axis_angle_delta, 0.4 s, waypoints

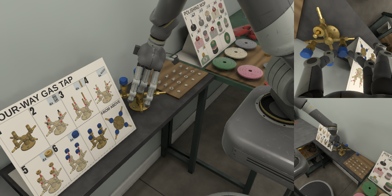R 543 25 148, 23 20 -95, -60 80 2, 29, tips 0 -28 175, 30 96 176, 0 24 178, -30 95 176. Base. Camera 8 666 727, 49 -62 -61, -79 -62 0

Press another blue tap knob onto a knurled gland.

position: 0.0 0.0 -0.3; gripper: 1.4; thumb: 0.0 0.8 -0.2; index: 0.0 -0.1 0.0; middle: 0.0 -1.3 -0.4; ring: 0.0 0.0 0.0
base: 0.0 0.0 0.0
